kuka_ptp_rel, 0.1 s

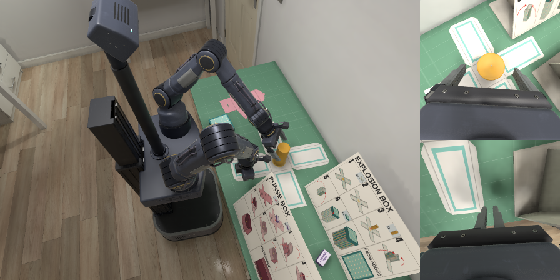R joints -8 28 -2 129 -43 33 44, 343 -190 82, 0 -5 -100, 1 -100 5, 14. L joints -41 53 -12 97 -44 9 40, 533 -101 124, 48 -31 -82, -53 -85 0, 110. Torso joints 536. Base. Camera 172 -635 1154, 4 53 -85, 98 -17 -6

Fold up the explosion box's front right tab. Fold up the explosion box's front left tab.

R: PTP_REL {A1 0.01, A2 -0.05, A3 0.06, A4 -0.05, A5 0.09, A6 0.12, A7 -0.07}
L: PTP_REL {A1 1.40, A2 -2.31, A3 2.57, A4 1.54, A5 -2.84, A6 3.04, A7 3.15}
L: GRIP(109.3)
